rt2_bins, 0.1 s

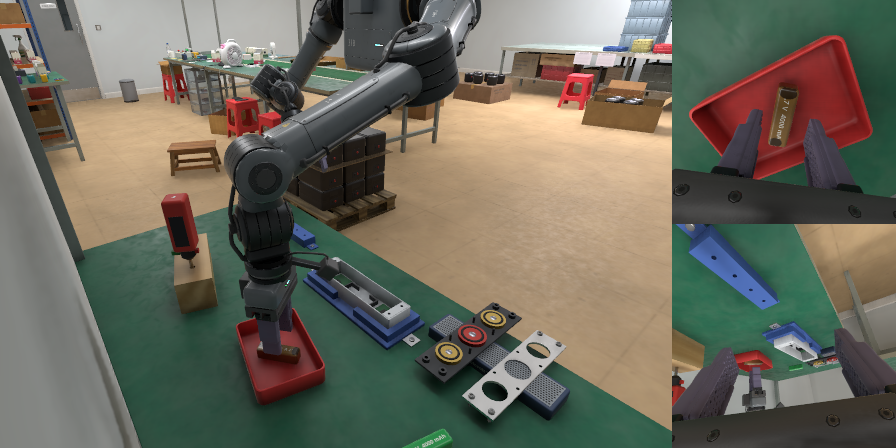R 304 53 162, 11 64 -76, -98 18 0, 94. L 549 477 57, 0 0 -100, 66 75 0, 42. Base. Camera 685 951 515, -41 -78 -47, -88 47 -2

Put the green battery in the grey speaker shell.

0 128 128 128 128 128 128 0 121 144 134 128 128 140 119 128 128 128
